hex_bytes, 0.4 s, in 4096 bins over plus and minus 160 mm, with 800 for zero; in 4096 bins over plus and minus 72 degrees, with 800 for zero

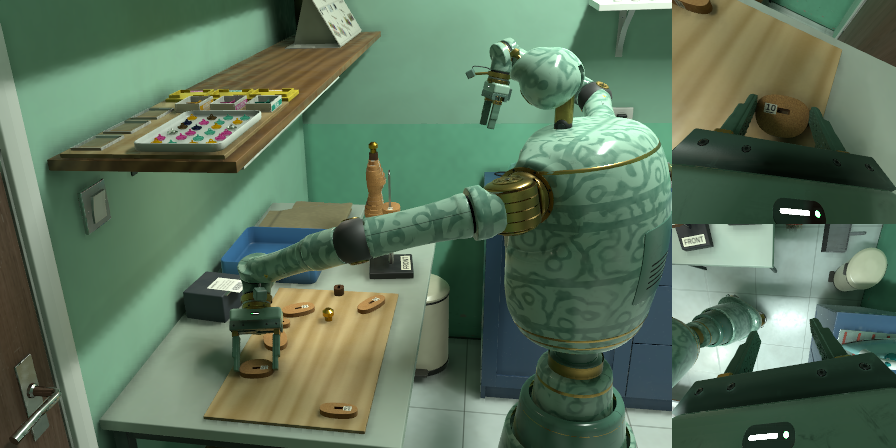R 434 521 2021, -23 97 -10, -8 9 99, 70. L -213 817 1223, 0 70 -71, -100 0 0, 71. Base. Camera 843, -2 38 93, 100 5 0

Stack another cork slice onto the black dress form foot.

8008008008008008005E28447FE7C380580280065A800800800
